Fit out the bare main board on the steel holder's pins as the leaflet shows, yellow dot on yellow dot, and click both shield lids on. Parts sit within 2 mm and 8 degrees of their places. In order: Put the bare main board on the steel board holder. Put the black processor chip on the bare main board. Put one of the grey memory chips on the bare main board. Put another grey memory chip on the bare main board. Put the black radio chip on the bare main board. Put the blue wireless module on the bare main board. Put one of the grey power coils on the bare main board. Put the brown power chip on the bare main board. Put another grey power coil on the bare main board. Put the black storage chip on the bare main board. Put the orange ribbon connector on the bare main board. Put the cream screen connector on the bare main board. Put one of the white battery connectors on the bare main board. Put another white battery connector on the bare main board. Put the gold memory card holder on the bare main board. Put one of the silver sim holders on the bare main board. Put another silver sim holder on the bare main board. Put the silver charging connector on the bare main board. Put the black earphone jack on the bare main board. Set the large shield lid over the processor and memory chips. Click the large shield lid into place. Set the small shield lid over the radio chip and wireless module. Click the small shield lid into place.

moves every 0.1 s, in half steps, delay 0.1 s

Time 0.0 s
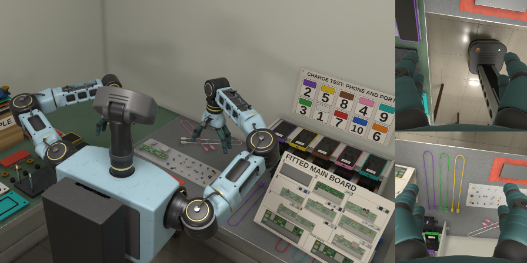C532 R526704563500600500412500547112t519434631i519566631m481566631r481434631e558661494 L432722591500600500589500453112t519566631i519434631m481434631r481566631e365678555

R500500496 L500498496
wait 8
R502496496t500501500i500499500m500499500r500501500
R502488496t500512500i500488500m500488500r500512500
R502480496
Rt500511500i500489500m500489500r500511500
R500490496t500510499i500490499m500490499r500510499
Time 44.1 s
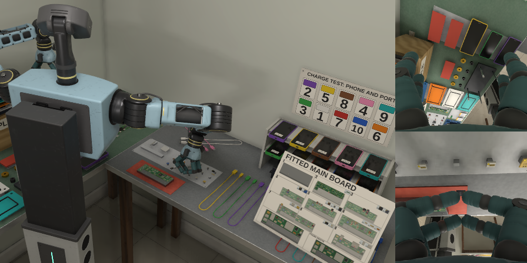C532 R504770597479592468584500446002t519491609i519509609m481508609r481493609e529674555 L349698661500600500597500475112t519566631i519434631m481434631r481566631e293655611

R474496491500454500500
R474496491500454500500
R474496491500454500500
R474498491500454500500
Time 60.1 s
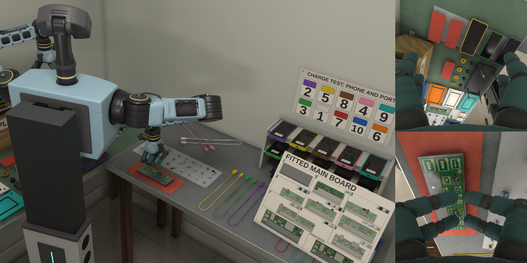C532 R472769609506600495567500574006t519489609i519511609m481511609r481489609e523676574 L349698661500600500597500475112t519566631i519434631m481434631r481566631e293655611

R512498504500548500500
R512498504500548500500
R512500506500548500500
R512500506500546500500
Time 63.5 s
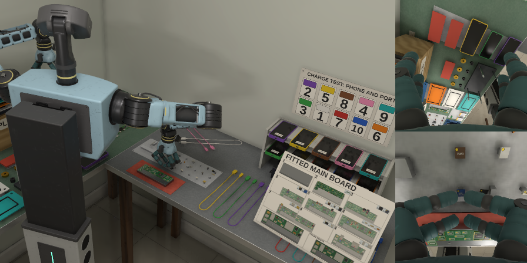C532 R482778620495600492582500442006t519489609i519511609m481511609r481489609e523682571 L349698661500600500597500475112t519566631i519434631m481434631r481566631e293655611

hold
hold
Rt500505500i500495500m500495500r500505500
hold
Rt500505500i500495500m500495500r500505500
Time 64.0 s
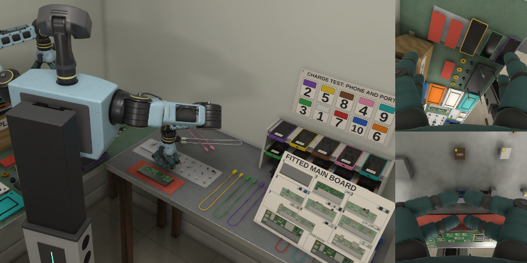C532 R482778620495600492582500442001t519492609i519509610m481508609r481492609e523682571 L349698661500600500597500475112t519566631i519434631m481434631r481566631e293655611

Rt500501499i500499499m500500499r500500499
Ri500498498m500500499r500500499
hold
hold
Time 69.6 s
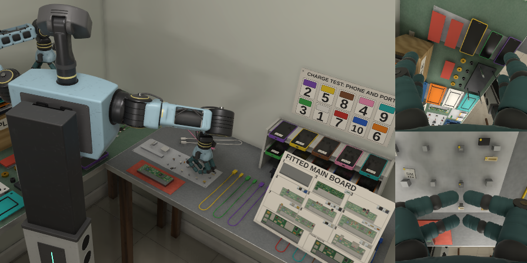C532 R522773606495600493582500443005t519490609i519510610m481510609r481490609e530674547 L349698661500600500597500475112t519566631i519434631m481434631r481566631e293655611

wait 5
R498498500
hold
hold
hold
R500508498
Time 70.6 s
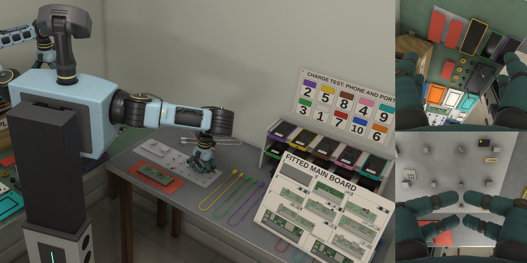C532 R521773606495600493582500443005t519490609i519510610m481510609r481490609e530674548 L349698661500600500597500475112t519566631i519434631m481434631r481566631e293655611

R500518496
R498524496
R498522498
R500516498
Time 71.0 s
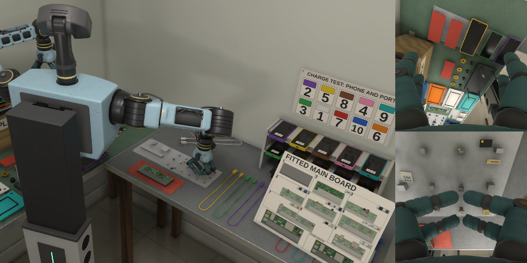C532 R521776606495600493582500443005t519490609i519510610m481510609r481490609e530675549 L349698661500600500597500475112t519566631i519434631m481434631r481566631e293655611

R500510498
hold
R498502498
hold
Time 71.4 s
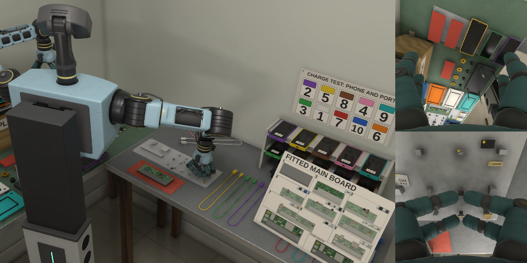C532 R521778606495600493582500443005t519490609i519510610m481510609r481490609e530675550 L349698661500600500597500475112t519566631i519434631m481434631r481566631e293655611

Rt500505499i500494499m500495500r500505500
hold
Rt500505500
Rt500501499i500498499m500499499r500501499
Rt500502498i500497497m500497497r500503497
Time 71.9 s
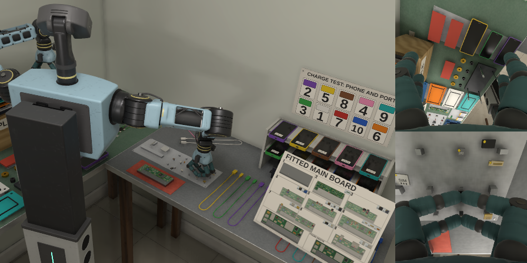C532 R521778606495600493582500443000t519493610i519507610m481507610r481493609e530675550 L349698661500600500597500475112t519566631i519434631m481434631r481566631e293655611

hold
Rt500503498i500496497
hold
hold
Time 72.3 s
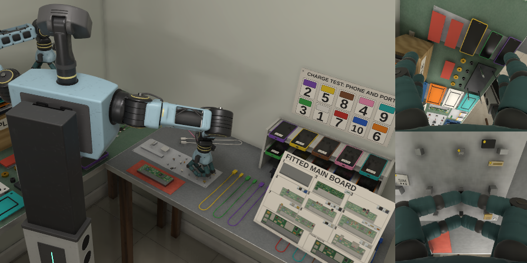C532 R521778606495600493582500443000t519493609i519507609m481506608r481494608e530675550 L349698661500600500597500475112t519566631i519434631m481434631r481566631e293655611

R500494498
R498488498
R488480498
R472476497
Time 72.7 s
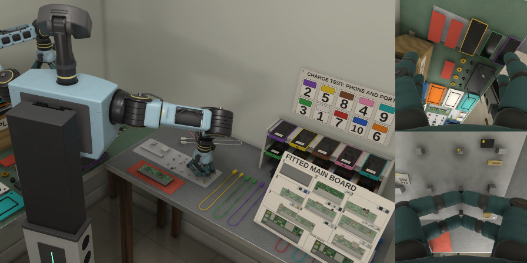C532 R521776606495600493582500443000t519493609i519507609m481506608r481494608e530675549 L349698661500600500597500475112t519566631i519434631m481434631r481566631e293655611

R446474497
R418476496500502500500e500494508
R392480495e500494518
R376482493
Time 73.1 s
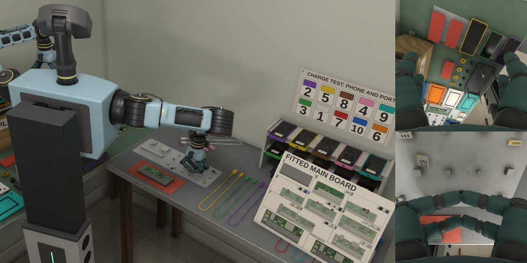C532 R509772606495600493582500442000t519493609i519507609m481506608r481494608e530674549 L350698661500600500597500475112t519566631i519434631m481434631r481566631e293655611

R368488490
R366490490
R370496492
R376498493
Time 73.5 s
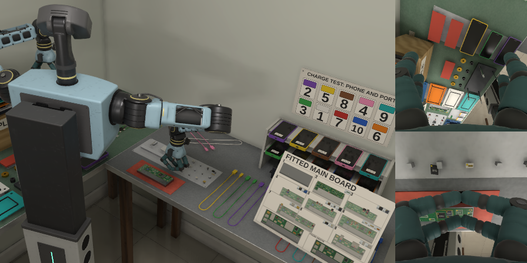C532 R487771605496600493582500442000t519493609i519507609m481506608r481494608e529676556 L349698661500600500597500475112t519566631i519434631m481434631r481566631e293655611

R394502493
R414502494
R442504494
R462502495
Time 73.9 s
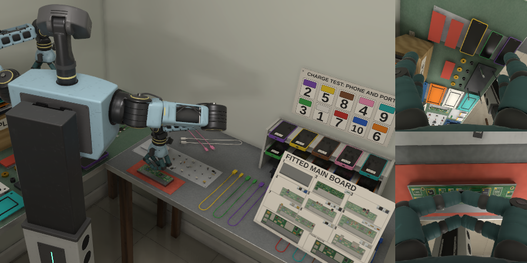C532 R472771604495600493582500442000t519493609i519507609m481506608r481494608e526680565 L349698661500600500597500475112t519566631i519434631m481434631r481566631e293655611

R482502498
R492500498
hold
hold
hold
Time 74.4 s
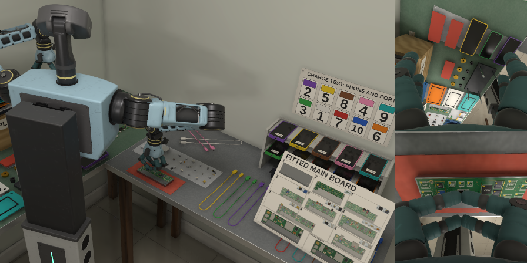C532 R469771604495600493582500442000t519493609i519507609m481506608r481494608e525680566 L349698661500600500597500475112t519566631i519434631m481434631r481566631e293655611

hold
R502500498
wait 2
R502510498
R500518498
R500524498
R500522498
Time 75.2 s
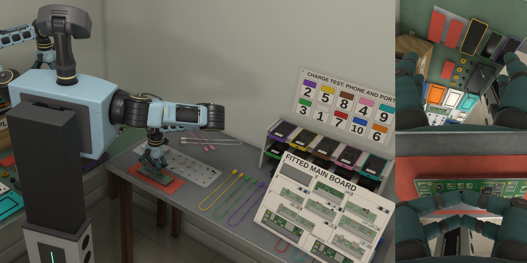C532 R470773604495600493582500442000t519493609i519507609m481506608r481494608e525681567 L349698661500600500597500475112t519566631i519434631m481434631r481566631e293655611

R500516498
R500512498t500502499i500496498m500498499r500502499
Rt500501500i500499499m500499500r500501500
Rt500499500i500501500m500501500r500499500
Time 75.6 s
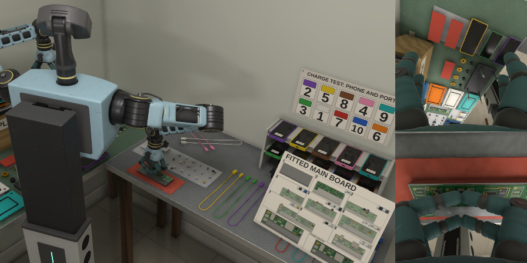C532 R470776604495600493582500442000t519493609i519507610m481506608r481494608e524682567 L349698661500600500597500475112t519566631i519434631m481434631r481566631e293655611

Rt500497500i500503500m500503500r500497500
hold
Rm500502500r500498500
hold
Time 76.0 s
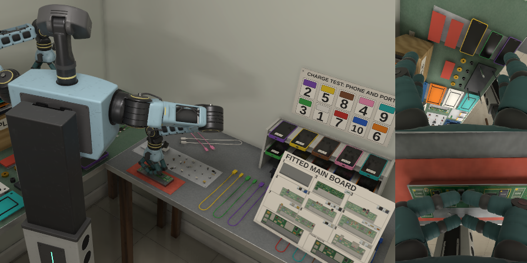C532 R470776604495600493582500442003t519490609i519510610m481509609r481491609e524683567 L349698661500600500597500475112t519566631i519434631m481434631r481566631e293655611

hold
R500494498
R498488498
R494482502502500498500e500488508
R486480506504500498500
R474486513504500496500
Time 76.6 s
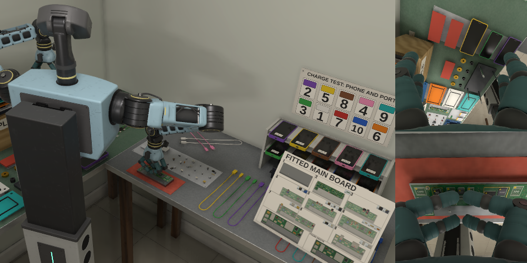C532 R469775604495600493582500442004t519490609i519510610m481509609r481491609e524681568 L349698661500600500597500475112t519566631i519434631m481434631r481566631e293655611

R468492517506500496500
R468500515
R476502511504500498500
hold
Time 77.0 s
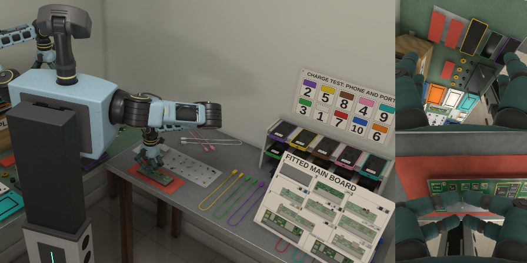C532 R464773607497600496582500442004t519490609i519510610m481509609r481491609e522682572 L349698661500600500597500475112t519566631i519434631m481434631r481566631e293655611

hold
R500500498502500500500
hold
hold
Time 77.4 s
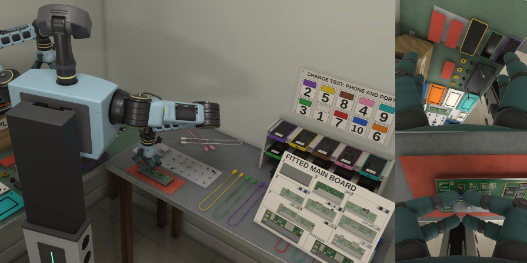C532 R463774608498600497582500442004t519490609i519510610m481509609r481491609e521683573 L349698661500600500597500475112t519566631i519434631m481434631r481566631e293655611

R500500498
R500504498
R500514498
R500518498
R500516498
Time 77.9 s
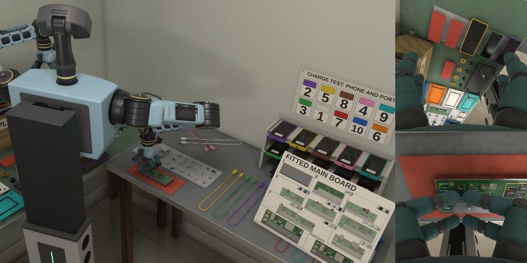C532 R463775608498600497582500442004t519490609i519510610m481509609r481491609e521684573 L349698661500600500597500475112t519566631i519434631m481434631r481566631e293655611

R500510498
R500506498
R500504496
hold
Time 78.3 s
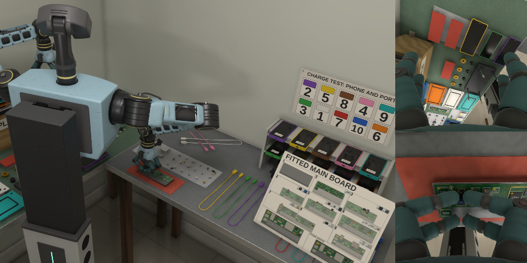C532 R463777608498600497582500442003t519490609i519510609m481509609r481491609e521684573 L349698661500600500597500475112t519566631i519434631m481434631r481566631e293655611

hold
hold
Rt500505500i500495500m500495500r500505500
hold
Rt500505500
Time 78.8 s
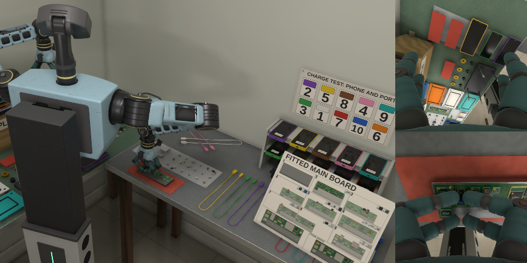C532 R463777607498600497582500442000t519493609i519508609m481508609r481492609e521684573 L349698661500600500597500475112t519566631i519434631m481434631r481566631e293655611

Rt500501499i500498499m500499499r500501499
Rt500501497i500497497m500498497r500502497
hold
Rt500501499i500498499m500499499r500501499
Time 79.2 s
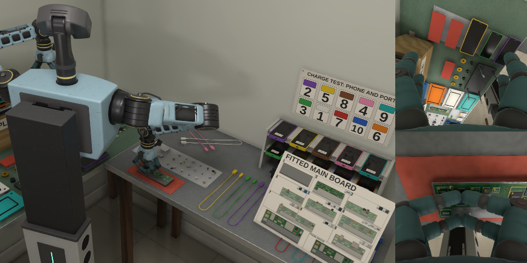C532 R463777607498600497582500442000t519493609i519507609m481506609r481493609e521684573 L349698661500600500597500475112t519566631i519434631m481434631r481566631e293655611

Rt500501501i500500501m500500501r500500501
Rt500498501i500503501m500502501r500498501
Rt500497501i500504501m500504501r500497501
hold
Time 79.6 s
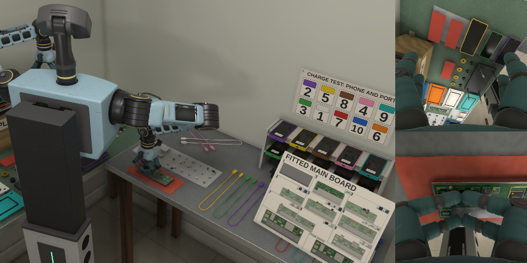C532 R463777607498600497582500442000t519492609i519508609m481508609r481492609e521684573 L349698661500600500597500475112t519566631i519434631m481434631r481566631e293655611

Rm500502500r500498500
Rt500498501i500503501
hold
Rt500498501i500501501
hold
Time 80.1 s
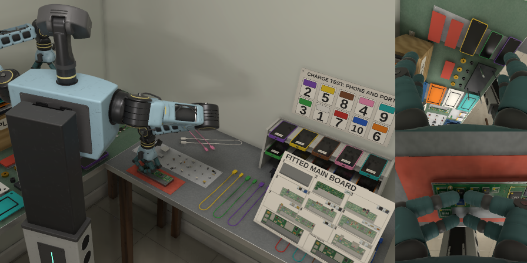C532 R463777607498600498582500442005t519491609i519511610m481510610r481490610e521684573 L349698661500600500597500475112t519566631i519434631m481434631r481566631e293655611

Rt500498502i500499500
Rt500498502
hold
R500500500
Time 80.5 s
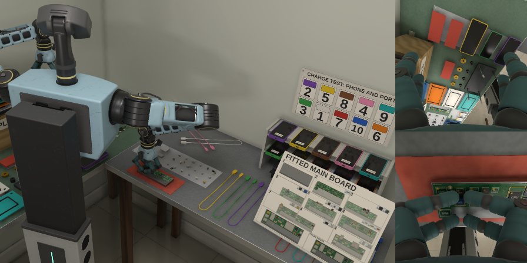C532 R463777607498600498582500442004t519490609i519511610m481510610r481490610e521684573 L349698661500600500597500475112t519566631i519434631m481434631r481566631e293655611

R500496500
R500490500t500496502i500501500m500502500r500498500
R502486500500504500500t500495502
R504484502500510500500t500498500
R506486506498520500500t500501499
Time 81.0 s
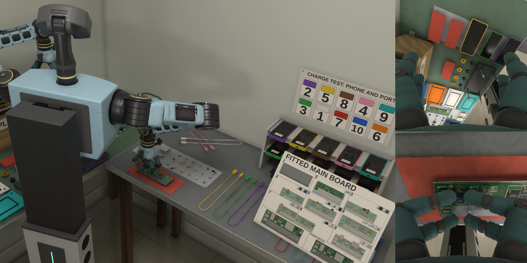C532 R463775608498600498581500441009t519486611i519511610m481512610r481488610e521684573 L349698661500600500597500475112t519566631i519434631m481434631r481566631e293655611

R506488510498530500500t500503498
R510490514498538500500m500500499r500500499
R512490516500544500500
R515490520500546502500
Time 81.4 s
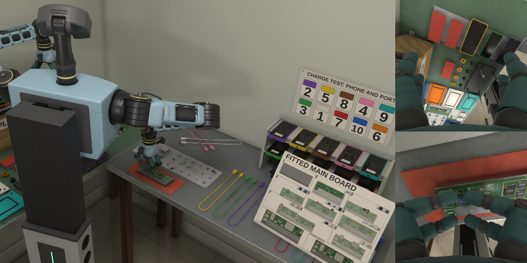C532 R465773610497600497567500426007t519489609i519511610m481512609r481488609e522683572 L349698661500600500597500475112t519566631i519434631m481434631r481566631e293655611

R517492522500546502500
R521492525500548502500
R525494527500548500500
R527494529500548500500
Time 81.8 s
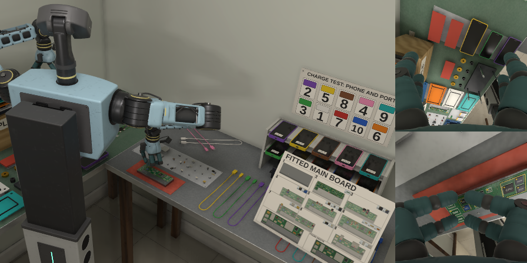C532 R468772615495600498544500410007t519489609i519511610m481512609r481488609e522683571 L349698661500600500597500475112t519566631i519434631m481434631r481566631e293655611

R527496531500546502500e502494500
R529496531500546502500
R529498533500548502500
R531498533500548502500
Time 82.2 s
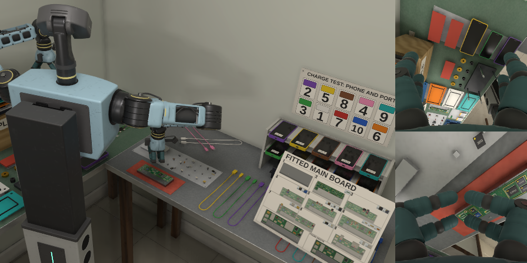C532 R473771620494600499518500402007t519489609i519511610m481512609r481488609e523682570 L349698661500600500597500475112t519566631i519434631m481434631r481566631e293655611

R531498533500548500500
R533500533500546500500
R531500531502546500500
R531502531502546502500
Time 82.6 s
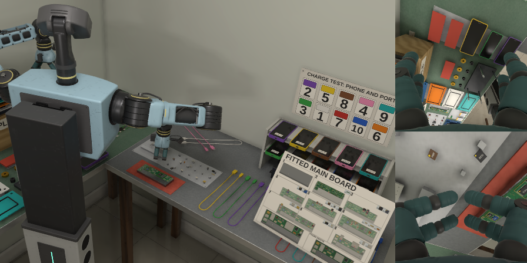C532 R478772626493600500490500400007t519489609i519511610m481512609r481488609e523683570 L349698661500600500597500475112t519566631i519434631m481434631r481566631e293655611

R531502529502548502500
R531502529502548502500
R529502527502548500500
R527502525502546500500
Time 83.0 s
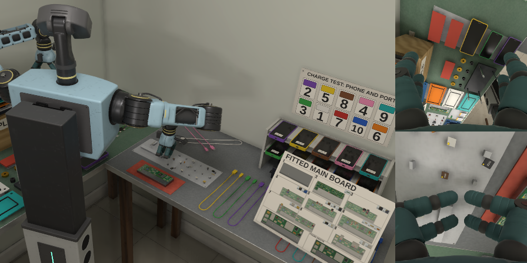C532 R483772631492600503463500407007t519489609i519511610m481512609r481488609e522684570 L349698661500600500597500475112t519566631i519434631m481434631r481566631e293655611

R523504523500544500500
R520504519500538500500
R514502512500530500500
R510500506502522500500
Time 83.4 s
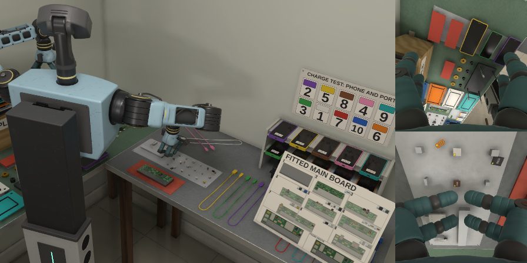C532 R487773635493600504443500418007t519489609i519511610m481512609r481488609e522684571 L349698661500600500597500475112t519566631i519434631m481434631r481566631e293655611

R506500502502514500500
R504500500
hold
hold
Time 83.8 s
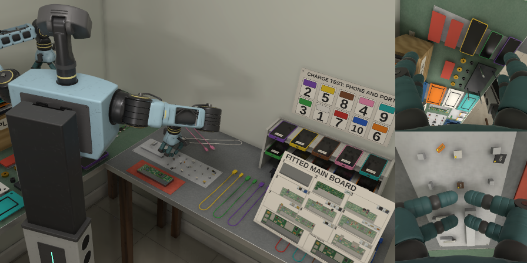C532 R488773636493600506438500422007t519489609i519511610m481512609r481488609e522685571 L349698661500600500597500475112t519566631i519434631m481434631r481566631e293655611

hold
R500510498500494500500
R498522498500488500500
R498528496500488500500e492506514
R498526498
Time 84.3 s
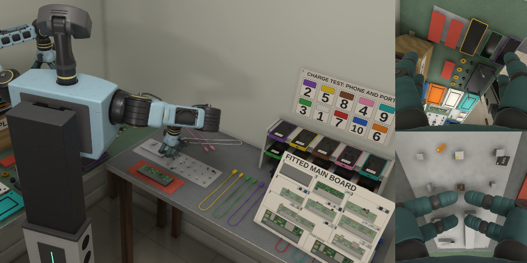C532 R487776636493600505441500419007t519489609i519511610m481512609r481488609e521686572 L349698661500600500597500475112t519566631i519434631m481434631r481566631e293655611

R500518498
R500510498
R500504498
hold
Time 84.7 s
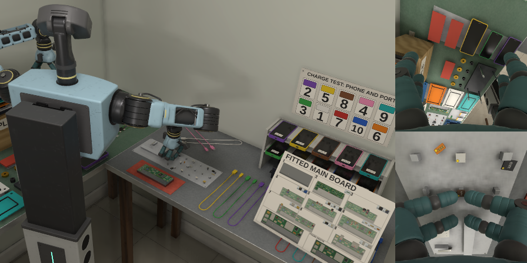C532 R487778636493600505442500418007t519489609i519511610m481512609r481488609e521686573 L349698661500600500597500475112t519566631i519434631m481434631r481566631e293655611

hold
Rt500505499i500494499m500495500r500505500
hold
Rt500505500
Rt500499500i500501500m500495500r500505500
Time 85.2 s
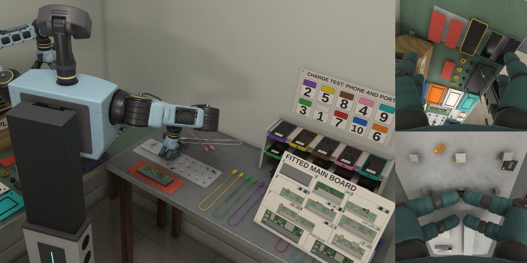C532 R487778636493600505442500418000t519492609i519508609m481508609r481492609e521686573 L349698661500600500597500475112t519566631i519434631m481434631r481566631e293655611

Rt500501499i500499499m500500499r500500499
Rr500499500
Ri500498499m500500499r500500499
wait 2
R500496498
R500490496
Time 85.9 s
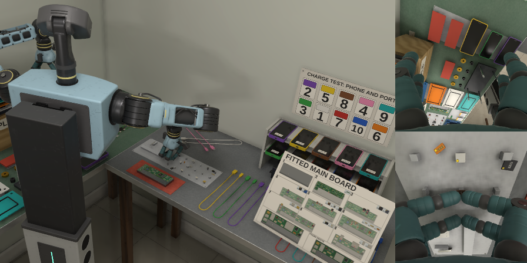C532 R487778636493600505442500418000t519492609i519508609m481507609r481493609e521686573 L349698661500600500597500475112t519566631i519434631m481434631r481566631e293655611

R496482494
R490476488
R477472473
R459472457
